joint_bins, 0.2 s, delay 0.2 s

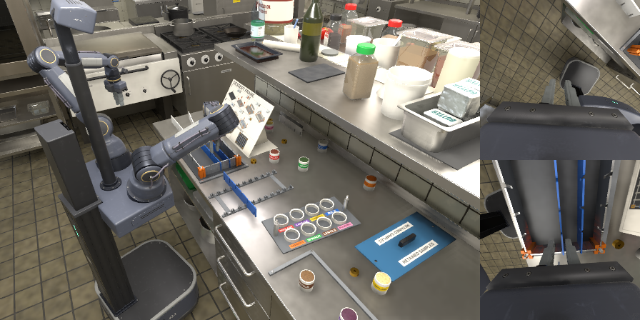R joints 23 52 54 102 -64 71 -16, 459 -117 108, 0 0 -100, 97 -25 0, 21. L joints -19 -18 -39 116 -31 74 6, 260 399 251, 0 -1 -100, 30 -96 1, 18. Torso joints 580. Base. Camera -381 -1156 1009, 57 58 -59, 71 -70 0

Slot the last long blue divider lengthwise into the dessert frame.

158 116 136 139 129 124 109 49 128 128 128 128 128 129 128 43 127 128 128 128
